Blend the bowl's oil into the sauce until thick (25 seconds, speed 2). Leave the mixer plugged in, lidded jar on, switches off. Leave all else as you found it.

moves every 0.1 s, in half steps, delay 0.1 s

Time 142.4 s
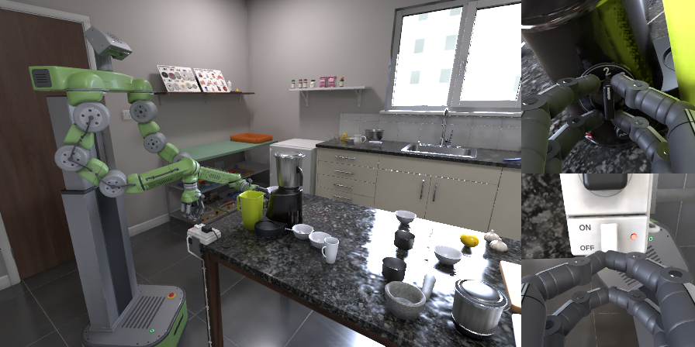C515 R418635547500600500438500421000t518493642i518503642m482505642r482495642e348580514 L507630584572529438431537438008t520509645i518485647m482489647r482511647e390582614

Rt500494502i500506503m500505503r500495503
hold
Rt500498501i500502502m500502501r500499501
Rt500516492i500479487m500478487r500521487
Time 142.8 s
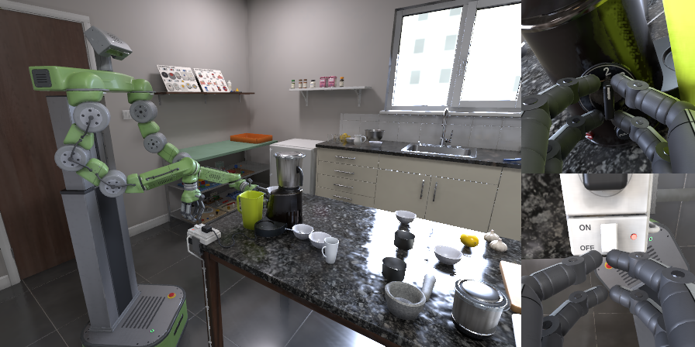C515 R418635547500600500438500421004t518487644i518507645m482509644r482491644e348580514 L507630584572529438431537438008t520509645i518485647m482489647r482511647e390582614

Rt500530482i500461469m500461470r500538470
Rt500531478i500460462m500460463r500540464
Rt500523484i500468473m500467473r500533474
Rt500516489i500475481m500475482r500525483
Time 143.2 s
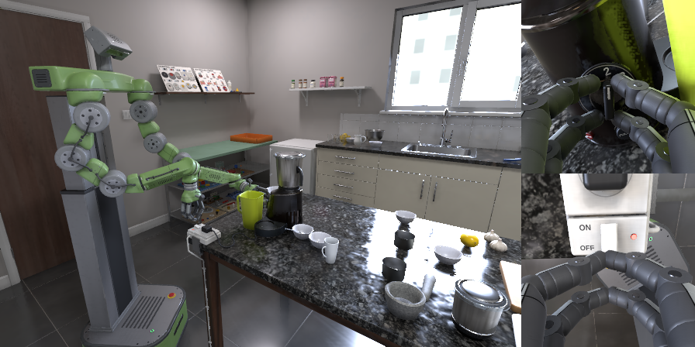C515 R418635547500600500438500421000t518494641i518503642m482504641r482495641e348580514 L507630584572529438431537438008t520509645i518485647m482489647r482511647e390582614

Rt500509494i500483489m500483490r500517490
Rt500503498i500491496m500492496r500508496
Rt500497501i500501501m500501501r500499501
Rt500494503i500506504m500505503r500495503
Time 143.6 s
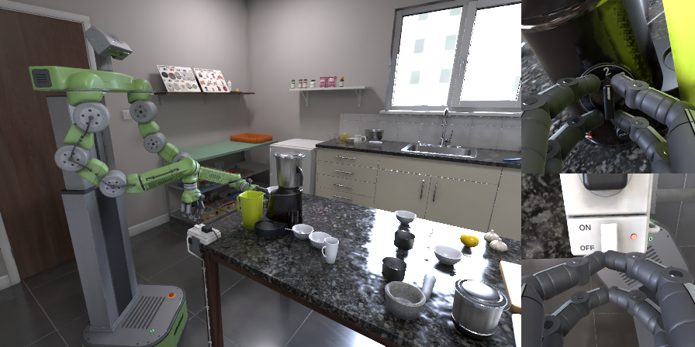C515 R418635547500600500438500421000t518492641i518503643m482506642r482495642e348580514 L507630584572529438431537438008t520509645i518485647m482489647r482511647e390582614

Ri500505503
Rt500506498i500492496m500492496r500507496
Rt500523488i500470479m500471480r500529481
Rt500534477i500458461m500458463r500542464
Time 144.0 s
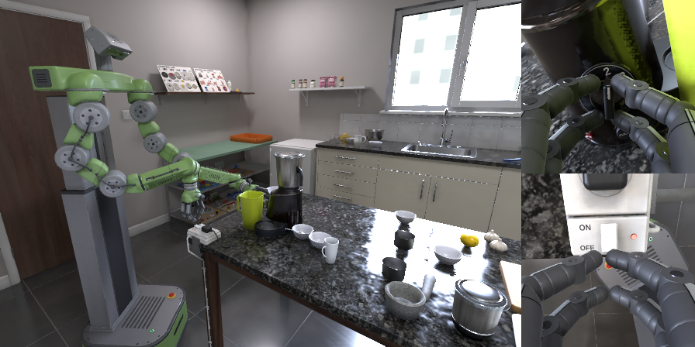C515 R418635547500600500438500421000t518491643i518503643m482506643r482494642e348580514 L507630584572529438431537438008t520509645i518485647m482489647r482511647e390582614

Rt500527482i500465470m500465471r500535472
Rt500519488i500472479m500472480r500527481
Rt500513492i500479487m500480488r500519488
Rt500506496i500488493m500489494r500511494
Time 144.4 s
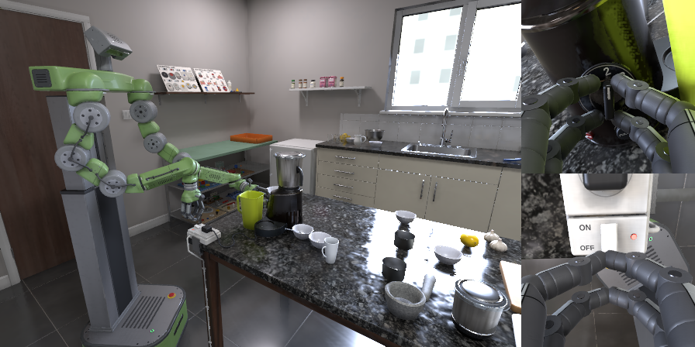C515 R418635547500600500438500421000t518493642i518503643m482505641r482496641e348580514 L507630584572529438431537438008t520509645i518485647m482489647r482511647e390582614

Rt500499500i500498500m500498500r500502500
Rt500494502i500506503m500505503r500495503
Rr500495503
hold
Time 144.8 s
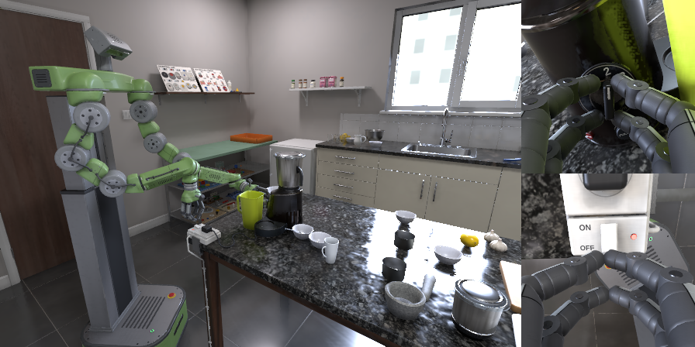C515 R418635547500600500438500421002t518488643i518506645m482509644r482492644e348580514 L507630584572529438431537438008t520509645i518485647m482489647r482511647e390582614

Rt500511496i500486493m500485493r500514493
Rt500526486i500466476m500466477r500534477
Rt500534477i500457460m500458462r500542462
Rt500526483i500465470m500465471r500535471
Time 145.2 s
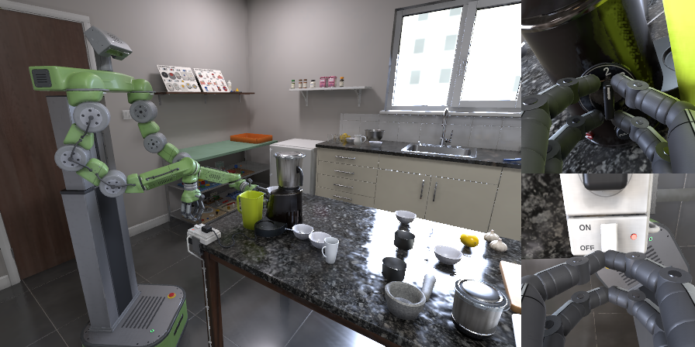C515 R418635547500600500438500421000t518493642i518503643m482505642r482495642e348580514 L507630584572529438431537438008t520509645i518485647m482489647r482511647e390582614

Rt500519488i500471479m500472480r500528480
Rt500513492i500479486m500480487r500520487
Rt500506496i500488493m500489494r500511494
Rt500499500i500497499m500498499r500502499
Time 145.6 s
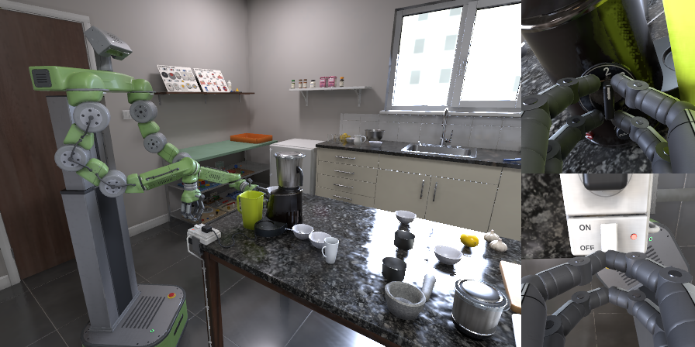C515 R418635547500600500438500421000t518493642i518503643m482505642r482495642e348580514 L507630584572529438431537438008t520509645i518485647m482489647r482511647e390582614

Rt500494502i500505503m500505503r500495503
hold
hold
Rt500510495i500486492m500486492r500514492
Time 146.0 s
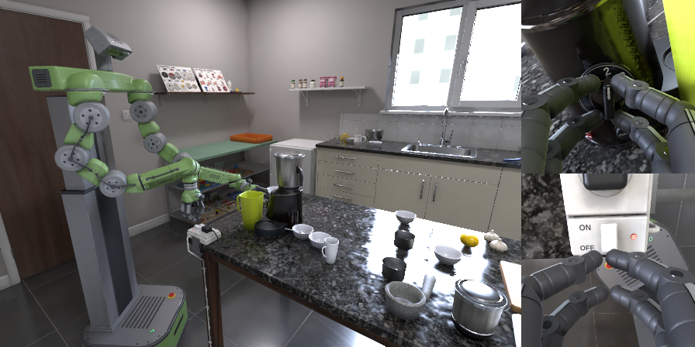C515 R418635547500600500438500421003t518488644i518507645m482509644r482491644e348580514 L507630584572529438431537438008t520509645i518485647m482489647r482511647e390582614

Rt500525485i500467475m500466476r500534476
Rt500534477i500458460m500458462r500542462
Rt500526483i500465470m500465471r500535471
Rt500519488i500472479m500472480r500527480
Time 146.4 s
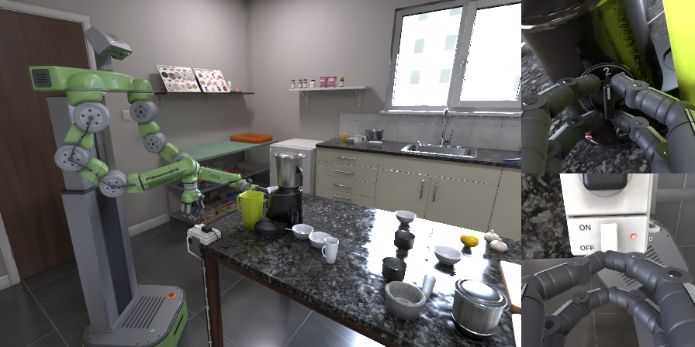C515 R418635547500600500438500421000t518493641i518502642m482505641r482496641e348580514 L507630584572529438431537438008t520509645i518485647m482489647r482511647e390582614

Rt500513493i500480487m500480488r500519488
Rt500506497i500488494m500489494r500511495
Rt500499500i500497499m500498499r500502499
Rt500494502i500505503m500505503r500495503
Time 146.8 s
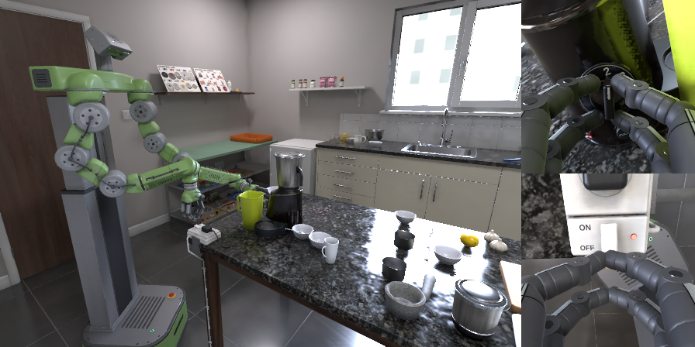C515 R418635547500600500438500421000t518493642i518503643m482506642r482495642e348580514 L507630584572529438431537438008t520509645i518485647m482489647r482511647e390582614

hold
hold
Rt500510496i500486492m500485493r500514493
Rt500525486i500467476m500466477r500533477
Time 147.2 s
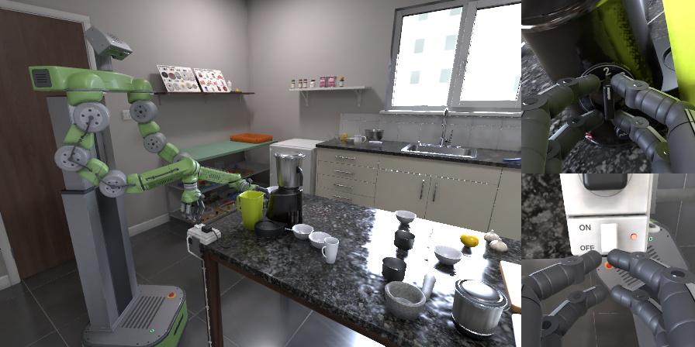C515 R418635547500600500438500421004t518488644i518507645m482509644r482491644e348580514 L507630584572529438431537438008t520509645i518485647m482489647r482511647e390582614

Rt500533478i500458461m500458463r500542463
Rt500526482i500465470m500465470r500535471
Rt500519488i500472479m500472479r500528480
Rt500513493i500479487m500480488r500520488
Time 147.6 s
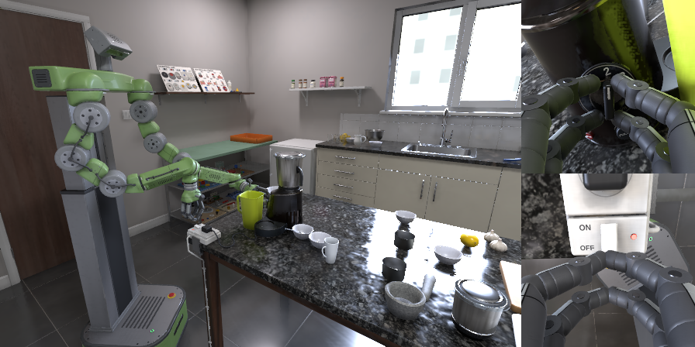C515 R418635547500600500438500421000t518494641i518503642m482505642r482495641e348580514 L507630584572529438431537438008t520509645i518485647m482489647r482511647e390582614

Rt500506497i500488494m500489494r500511494
Rt500499500i500497499m500498499r500502499
Rt500494502i500505503m500505503r500495503
Rr500495503
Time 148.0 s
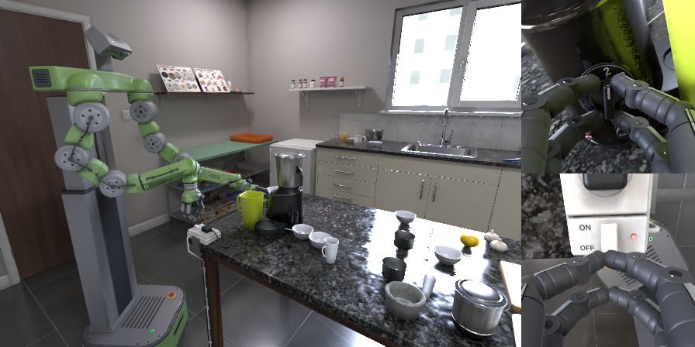C515 R418635547500600500438500421000t518491642i518503643m482506642r482494642e348580514 L507630584572529438431537438008t520509645i518485647m482489647r482511647e390582614

hold
Rt500510495i500486492m500485492r500514492
Rt500525486i500467475m500466476r500534477
Rt500533478i500458461m500458462r500542463
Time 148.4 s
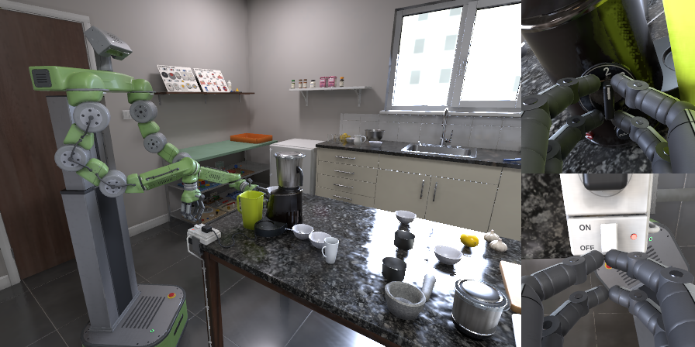C515 R418635547500600500438500421000t518492642i518502643m482505642r482495642e348580514 L507630584572529438431537438008t520509645i518485647m482489647r482511647e390582614

Rt500528481i500463467m500463468r500537468
Rt500521486i500469476m500470477r500530477 L497496495495500505500
Rt500515491i500477484m500477485r500522485 L497496495477494518500e512486502
Rt500508495i500485491m500485491r500514492 L497496495456486533500
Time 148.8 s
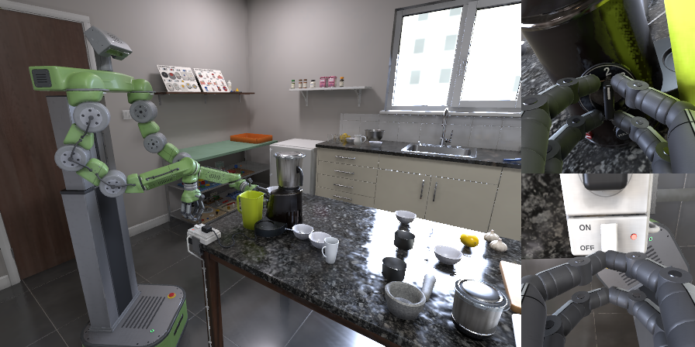C515 R418635547500600500438500421000t518494641i518503642m482505642r482496641e348580514 L507630584572529437431533436008t520509645i518485647m482489647r482511647e390582614

Rt500502499i500494497m500494497r500505498 L497496495439480547500
Rt500495502i500503502m500503502r500496502 L497496495430476555500
Rt500494502i500505503m500505503r500495503 L499496496426476556500
L499496496426476556500
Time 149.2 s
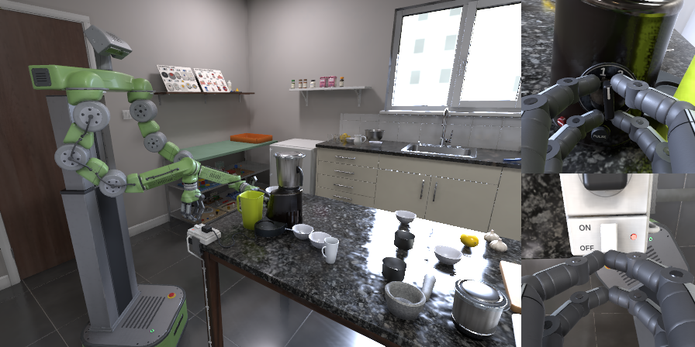C515 R418635547500600500438500421000t518490643i518505644m482507643r482493643e348579514 L506630583573526437441477423008t520509645i518485647m482489647r482511647e392579615

Rt500508497i500489495m500489495r500512495 L498496498426476556500
Rt500524487i500469478m500468478r500532479 L498496498430476553500
Rt500534477i500457460m500456461r500543462 L498496498442480545500
Rt500527482i500464469m500463469r500536470 L500496498456486533500t498481490i500532482m500531481r500469481
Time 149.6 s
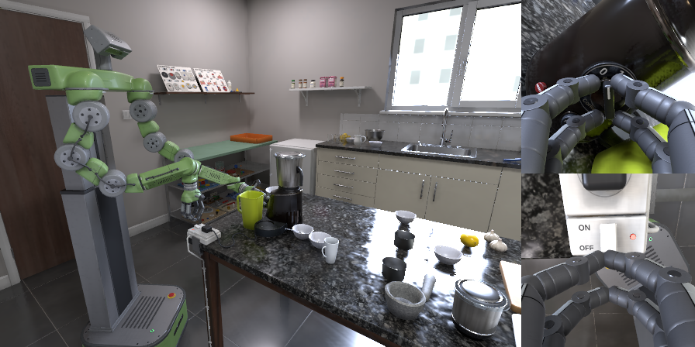C515 R418635547500600500438500421000t518493642i518502643m482505642r482495642e348579514 L506630583575523438475423442008t520509645i518485647m482489647r482511647e393577615

Rt500520488i500471478m500470479r500529479 L500496498477494516500t499490494i500522489m500520489r500480489
Rt500513492i500479486m500478486r500521487 Lt499502499i500506497m500501497r500499497
Rt500507496i500487493m500487493r500513493 Lt499509501i500496500m500491500r500509500
Rt500500499i500497498m500496498r500503498 Lt499509501i500495500m500489501r500511500
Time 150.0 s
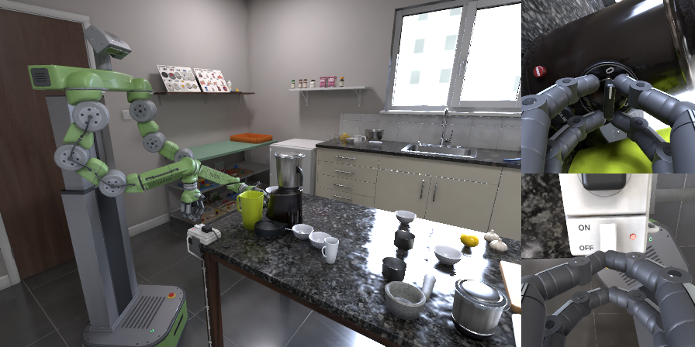C515 R418635547500600500438500421000t518493642i518503643m482505642r482495642e348579514 L506631583575522438486413452012t520513645i518484646m482490645r482511646e394576614

Rt500494502i500506503m500505503r500495503 Lt499508501i500495500m500488501r500511501
Lt499503500i500497500m500494501r500505501
Rt500498501i500502501m500502501r500498501 Li500499500m500499500r500501500
Rt500516492i500478486m500478486r500521487 Lt500499500r500499500
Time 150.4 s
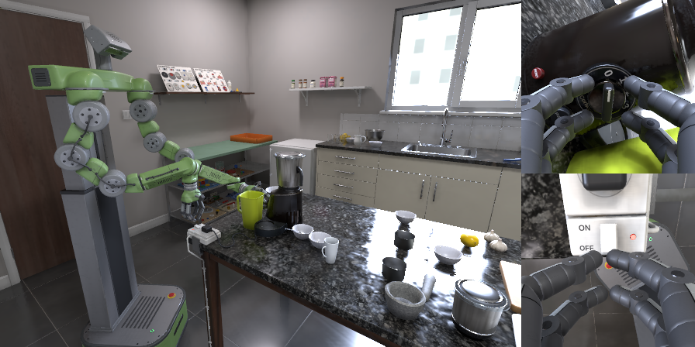C515 R418635547500600500438500421004t518488644i518507645m482509645r482491644e348579514 L507630583575522438486413453025t518521646i518480647m482478647r482521647e394576615

Rt500530481i500461468m500461469r500538469
Rt500530479i500461464m500460465r500540465
Rt500523486i500469475m500468476r500532476
Rt500516490i500476483m500476483r500524484
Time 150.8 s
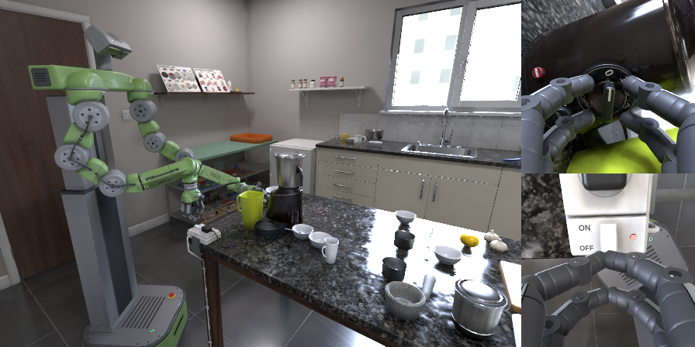C515 R418635547500600500438500421000t518494641i518503642m482505641r482496641e348579514 L507630583575522438487413453024t518520646i518480647m482479646r482520646e394576615

Rt500509495i500484491m500484491r500516491
Rt500503498i500493496m500493496r500507496
Rt500496502i500502502m500501502r500498502 L496498501
Rt500494502i500506503m500505503r500495503
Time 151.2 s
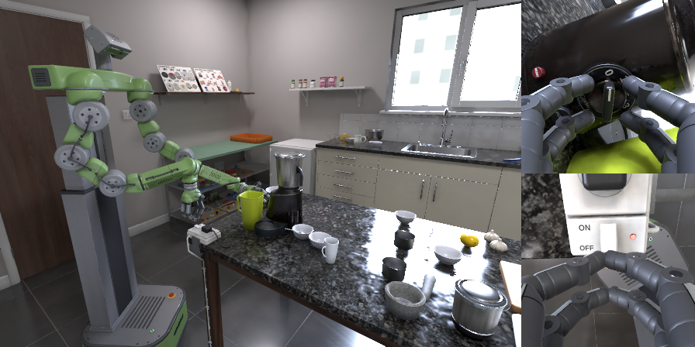C515 R418635547500600500438500421000t518492642i518503642m482506642r482494641e348579514 L507630583575522438486413453024t518520646i518480647m482479646r482520646e394576615

Ri500505503
Rt500508497i500490495m500490495r500510495
Rt500524487i500469478m500470478r500530479
Rt500534477i500457461m500458462r500542463
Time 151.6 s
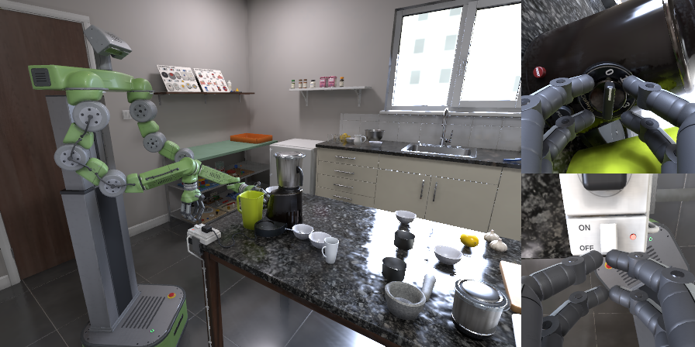C515 R418635547500600500438500421000t518491642i518503643m482506643r482494642e348579514 L506630583575522438486413453024t518520646i518480647m482479646r482520646e394576615

Rt500526483i500465470m500465471r500535472
Rt500519488i500472479m500473481r500527481
Rt500512493i500479487m500480489r500519489
Rt500506497i500488494m500489495r500511495
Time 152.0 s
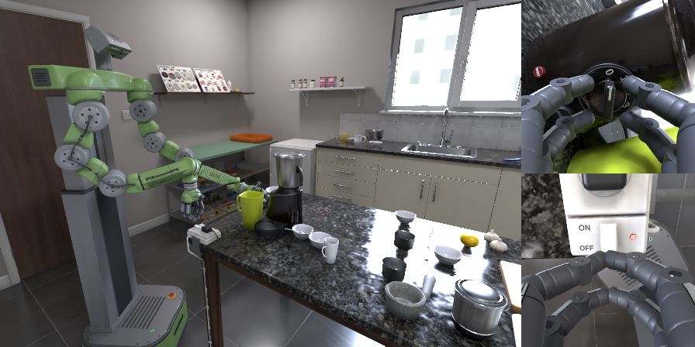C515 R418635547500600500438500421000t518494642i518503642m482505641r482496641e348579514 L506630583575522438486413453024t518520646i518480647m482479646r482520646e394576615

Rt500499500i500497499m500498500r500502500
R498500500t500494502i500506503m500505503r500494503 L496496501
R498510500r500495503 L480490513
R496522499i500504502e502506500 L463486524e461500505
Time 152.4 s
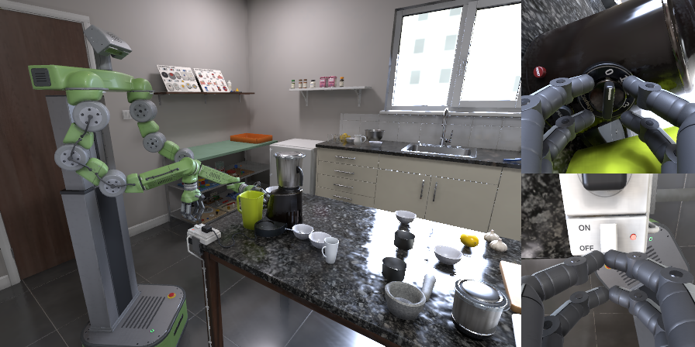C515 R418636547500600500438500421002t518488643i518507645m482509644r482491644e348580514 L505630585575522438487413453024t518520646i518480647m482479646r482520646e392576615

R496522499t500513494i500482490m500482490r500518490e500516500 L456482531e456502507
R498518500t500528484i500463472m500463473r500537473 L456480533
R498516500t500533478i500458462m500458463r500542463 L451478536
R500512500t500525484i500466472m500466473r500534473 L442472541
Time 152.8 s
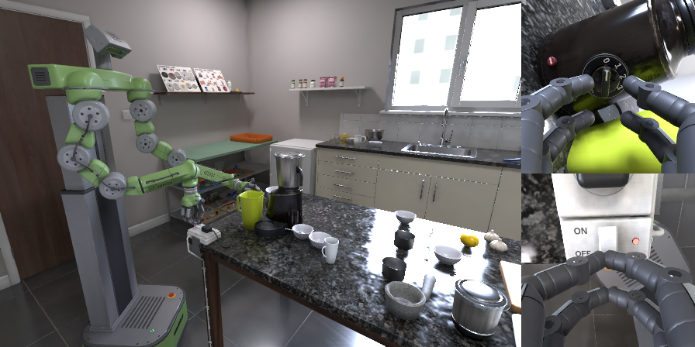C515 R418640547500600500438500421000t518493642i518502642m482505642r482496641e348582514 L495626592575522438487413453024t518520646i518480647m482480646r482520646e381577616

Rt500523486i500468476m500468477r500532477 L435468548
R496506497t500524486i500466475m500466476r500533476 L432468551
R496494497t500525485i500465474m500465474r500535475 L439470547
R498476498t500527484i500463472m500463473r500536474e500500500 L452476534e464488498
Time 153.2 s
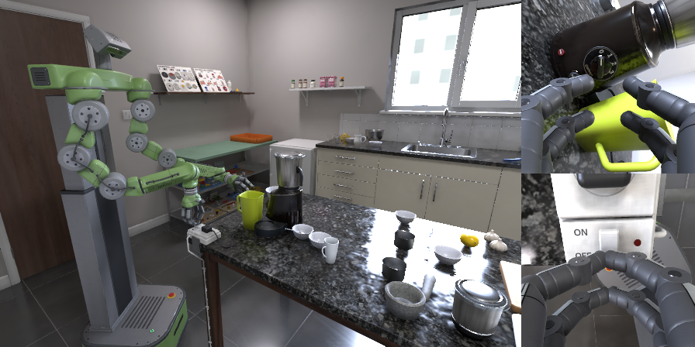C515 R418641547500600500438500421000t518494642i518503643m482505642r482496642e348582514 L482620602575522438487413453024t518520646i518480647m482480646r482520646e370576617

R500464498i500461470m500462472r500538473 L473486518
R498462500t500527483i500460468m500461471r500539471 L491494505
R498476500t500525484i500462470m500463472r500537473
Rt500519488i500469478m500470479r500529479
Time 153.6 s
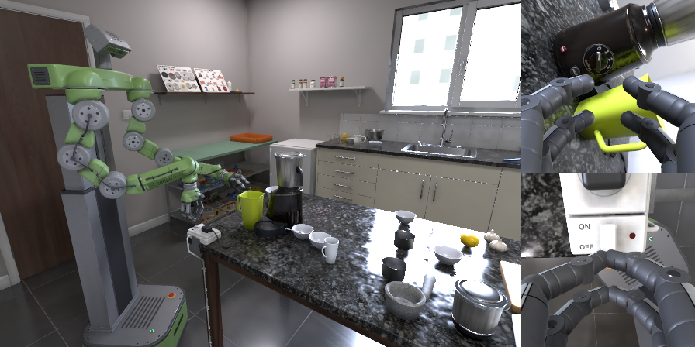C515 R418634547500600500438500421000t518495643i518504644m482505643r482496643e348581514 L478617605575522438487413453024t518520646i518480647m482480646r482520646e365575616

Rt500513493i500477486m500478487r500521487
Rt500506496i500486492m500487493r500512493
Rt500499500i500496499m500497499r500503499
R498498500t500496501i500502501m500503501r500497501
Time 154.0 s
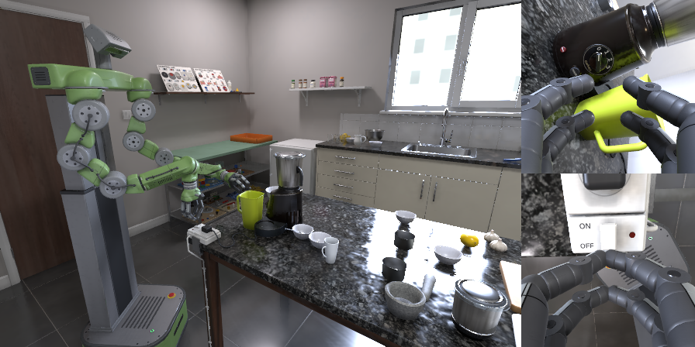C515 R418634547500600500438500421000t518493643i518503644m482505644r482495644e348581514 L478617605575522438487413453024t518520646i518480647m482480646r482520646e365575616

Ri500503501
hold
Rt500512494i500483490m500483490r500517490
Rt500526485i500465474m500465475r500535475
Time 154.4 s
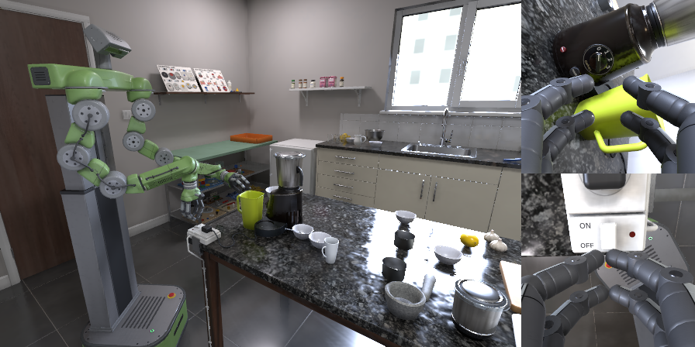C515 R418634547500600500438500421000t518490644i518506645m482508645r482492644e348581514 L478617605575522438487413453024t518520646i518480647m482480646r482520646e365575616

Rt500532477i500458461m500458462r500542462
Rt500525483i500466472m500465473r500535473
Rt500518488i500473480m500473481r500527481
Rt500511493i500481488m500481489r500519489
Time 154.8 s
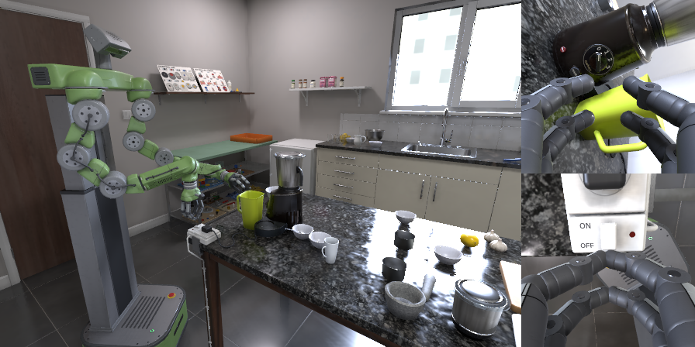C515 R418634547500600500438500421000t518494642i518503643m482505642r482496642e348581514 L478617605575522438487413453024t518520646i518480647m482480646r482520646e365575616

Rt500504497i500490494m500490495r500510495
Rt500498500i500499500m500499500r500500499
Rt500495502i500505503m500505502r500495502
Rt500496501
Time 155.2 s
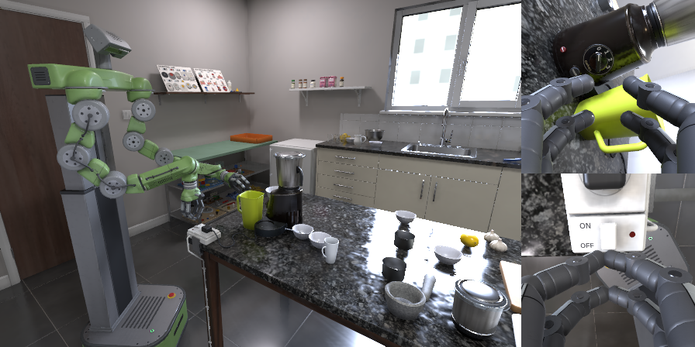C515 R418634547500600500438500421000t518491643i518504644m482506643r482494643e348581514 L478617605575522438487413453024t518520646i518480647m482480646r482520646e365575616

Rt500499500i500502500m500501500r500499500
Rt500516492i500478486m500478487r500522487
Rt500529482i500461468m500461470r500539470
Rt500531478i500461463m500460464r500540464
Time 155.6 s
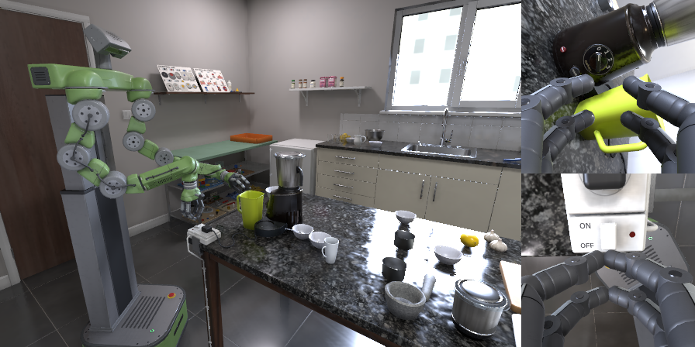C515 R418634547500600500438500421000t518492642i518503643m482505642r482495642e348581514 L478617605575522438487413453024t518520646i518480647m482480646r482520646e365575616

Rt500526481i500465469m500464469r500535470
Rt500519487i500472478m500471478r500528479
R498498498t500514491i500477484m500477484r500522485 Lt500502500i500498500m500498500r500502500
R498478498503500496500t500507495i500486490m500485490r500514491 Lt500508500i500493500m500493500r500508500
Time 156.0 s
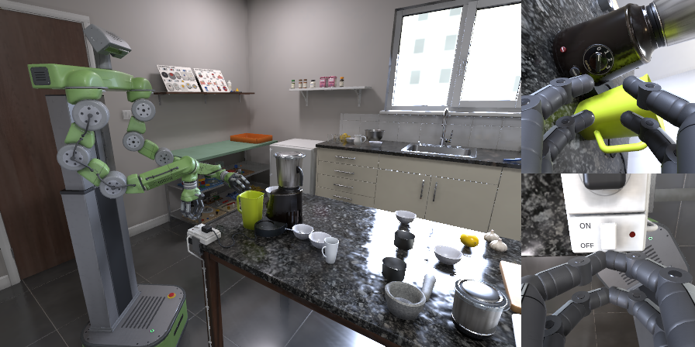C515 R418633547500600500438500421000t518494641i518503642m482505642r482496641e348581514 L478617605575522438487413453024t518520646i518480647m482480646r482520646e365575616

R498450500503500492500t500489501i500509501m500507500r500492501 Lt500513500i500487500m500488500r500513500
R496430499506500489500t500475504i500529505m500527505r500473505 Li500489500m500489500
R496420499506500487500t500473504i500533506m500530505r500469505
R496426497506500487500t500482503i500524504m500523504r500477504
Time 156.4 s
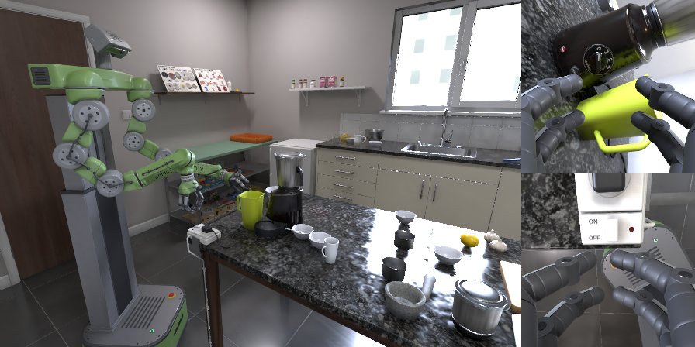C515 R418620547508600504439508421035t518472645i518523646m482524646r482476645e345578513 L478617605575522438486413453049t518533647i518468647m482468647r482532647e365575616

R498438498506500489500t500495501i500510501m500509501r500491501
R498462500503500494500t500501501i500501500m500501501r500499501
Rt500503501i500498500m500498501r500502501
Rm500497500r500503500
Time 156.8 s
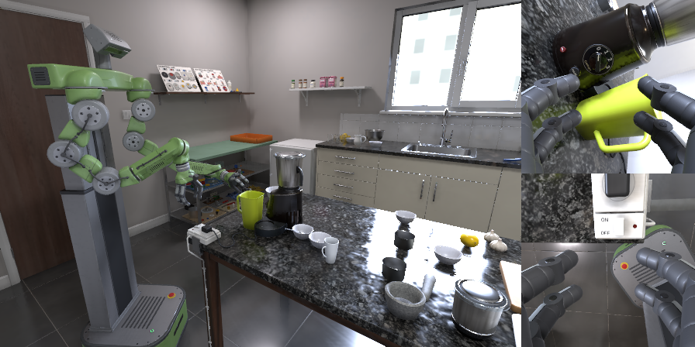C515 R418611547514599507439514422050t518467646i518533647m482533647r482467647e344576512 L478617605575522438486413453050t518533647i518467647m482467647r482533646e365575616

Rt500502500i500498500
Rt500502500i500498500m500498500
Rm500498500r500502500
Rt500502500i500498499
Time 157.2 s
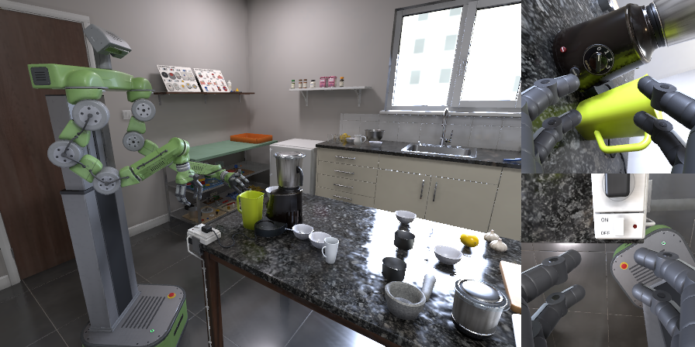C515 R418611547513599507439513422045t518470646i518531647m482531647r482469646e344576512 L478617605575522438487413453050t518533647i518467647m482467647r482533646e365575616

hold
hold
Rm500499500
Rt500501500i500499500r500501500
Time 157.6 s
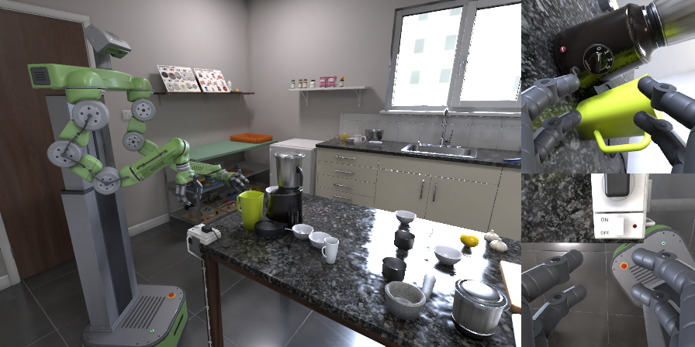C515 R418611547513599507439513422042t518471646i518529646m482529647r482471647e344576512 L478617605575522438487413453050t518533647i518467647m482467647r482533646e365575616

Rm500499500
hold
hold
hold
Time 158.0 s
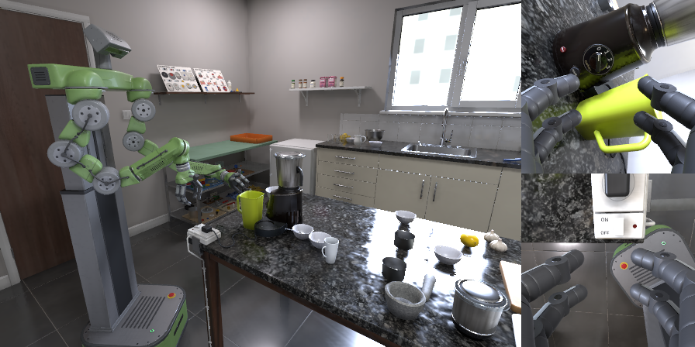C515 R418611547513599507439513422040t518472646i518528646m482529647r482472647e344576512 L478617605575522438487413453050t518533647i518467647m482467647r482533646e365575616

hold
hold
hold
hold
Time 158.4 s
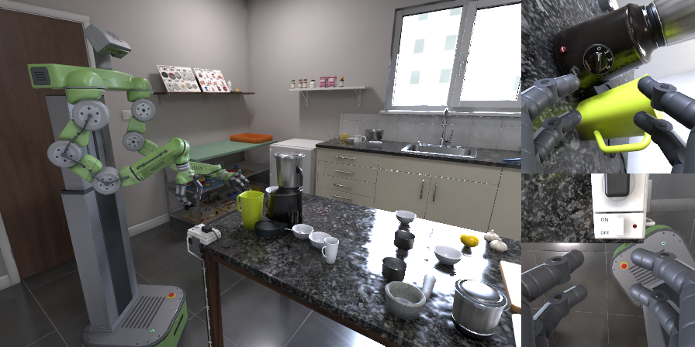C515 R418611547513599507439513422040t518472646i518528646m482529647r482472647e344576512 L478617605575522438487413453050t518533647i518467647m482467647r482533646e365575616

done
